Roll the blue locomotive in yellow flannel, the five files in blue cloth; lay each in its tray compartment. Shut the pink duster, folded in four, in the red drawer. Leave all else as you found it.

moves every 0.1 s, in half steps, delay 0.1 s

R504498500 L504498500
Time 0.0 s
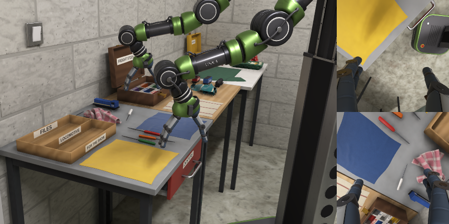C519 R478605633500600500405500470126t500425646i512574647m488574647e543520633 L521618519500600500595500530126t500575645i512426647m488426647e582524524

L506498500500502500500
L508496500498506502500
L512496498498512504500
L518496498496520506500
L524498498496528506500
L528498500494534508500
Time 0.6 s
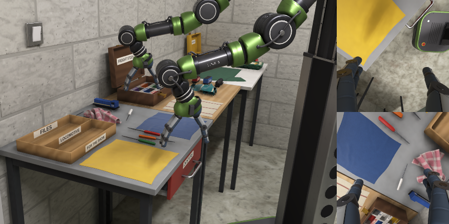C519 R478605634500600500405500470126t500425646i512574647m488574647e543520633 L522618519498600499597502524126t500575645i512426647m488426647e585527525

L530498498492536510500
L532496498492538510500
L532496498492538510500
L530496498492538510500
L530498498492538510500
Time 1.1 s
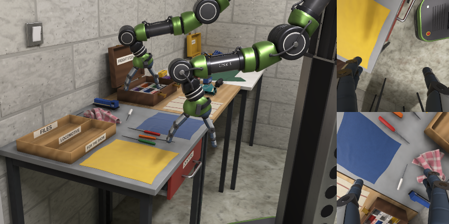C519 R478605634500600500405500470126t500425646i512574647m488574647e543520633 L528617518491599495600509496126t500575645i512426647m488426647e598536529

L530498498494538510500
L530498498494540508500
L530498498492538508500
L532498496492538510500
L534498495492538510500
